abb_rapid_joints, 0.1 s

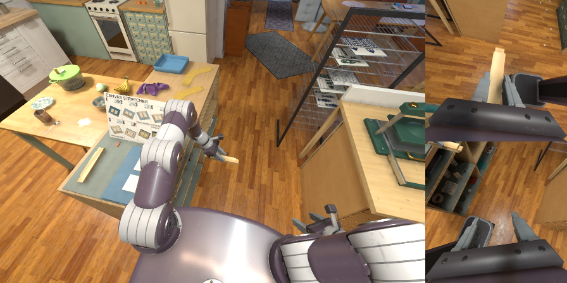R joints 70 22 43 129 101 35 -26, 234 -300 214, 50 28 -82, 50 -86 1, 66. L joints 4 68 11 81 65 45 28, 493 74 127, 0 -64 -77, -100 0 -1, 29. Torso joints 882. Base. Camera 12 16 928, 57 14 -81, 23 -97 0
T_ROB_R: MoveAbsJ [70.2,21.7,43.3,129.3,101.1,35.2,-26.2], vmax, fine, tool0;
T_ROB_R: g_MoveTo 66.4;
T_ROB_L: MoveAbsJ [3.8,67.9,10.9,81.5,65.2,45.0,27.9], vmax, fine, tool0;
T_ROB_L: g_MoveTo 28.9;
Set_torso [881.9];
Set_base [0.0,0.0,0.0];

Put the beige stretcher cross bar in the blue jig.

T_ROB_R: MoveAbsJ [69.9,21.7,43.3,129.2,101.3,35.2,-26.0], vmax, fine, tool0;
T_ROB_L: MoveAbsJ [3.8,68.1,10.8,81.2,65.0,45.1,28.2], vmax, fine, tool0;
T_ROB_L: g_MoveTo 0.0;
Set_base [-44.6,-1.7,0.1];
